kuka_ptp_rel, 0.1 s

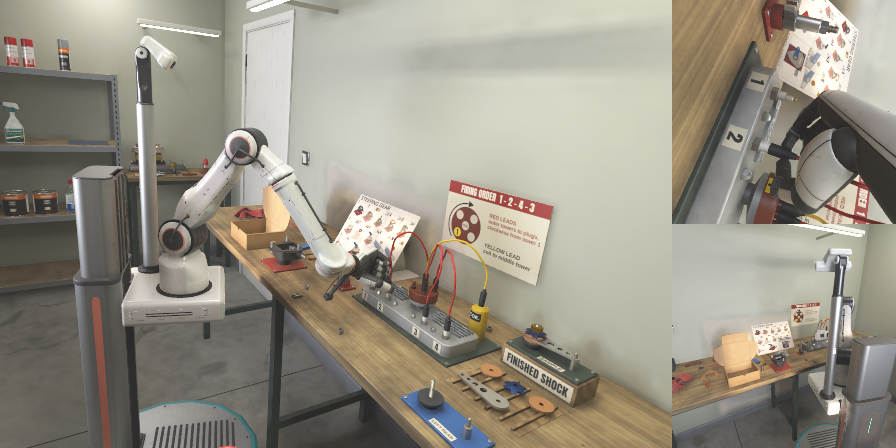R joints 26 28 116 -54 -62 -20, 735 -124 99, 88 -19 -44, 23 97 2, 5, tips 23 48 154, 25 85 157, 9 64 89, -14 61 80, -31 59 72. Torso joints 519. Base. Camera 170 -1362 681, 26 93 -27, 97 -25 8

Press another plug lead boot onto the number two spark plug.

GRIP(13.3)
SET_thumb({thumb_x 0.2, thumb_y -8.0, thumb_z 0.7})
SET_index({index_x -1.0, index_y 9.0, index_z -0.2})
SET_middle({middle_x 0.0, middle_y -2.0, middle_z 6.1})
SET_ring({ring_x 0.6, ring_y -2.7, ring_z 4.1})
SET_little({little_x -0.6, little_y -0.9, little_z 1.9})
